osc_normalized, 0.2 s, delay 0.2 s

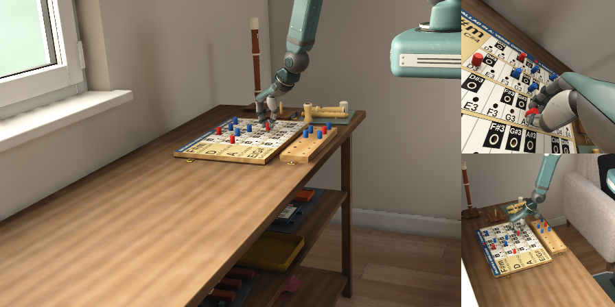R 613 -138 831, 0 0 -100, 96 -27 0, 7, tips 15 34 124, 24 56 126, 6 56 125. Base. Camera -202 1444 1318, 49 -81 -31, -86 -50 -7

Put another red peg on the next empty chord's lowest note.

[0.005, -0.002, -0.023, 0.000, 0.000, 0.000, 1.00, 0.000, 0.000, 0.000, 0.000, 0.000, 0.000, 0.000, 0.000, 0.000, 0.000, 0.000, 0.000]
